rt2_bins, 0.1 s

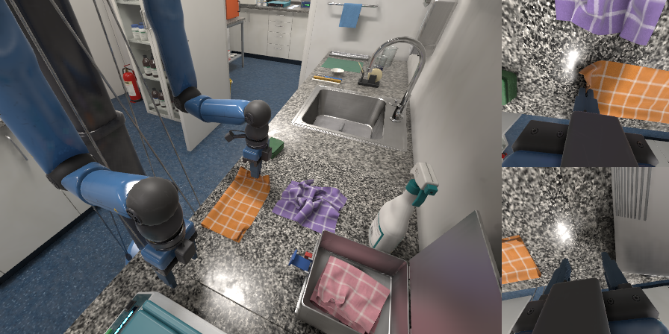R 384 -270 77, 0 0 -100, -9 -100 0, 60. L 416 107 47, 0 0 -100, -9 -100 0, 3. Base. Camera 614 -431 580, -28 70 -66, 93 38 1

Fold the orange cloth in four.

0 128 128 128 128 128 128 93 127 114 140 128 128 128 249 128 128 128
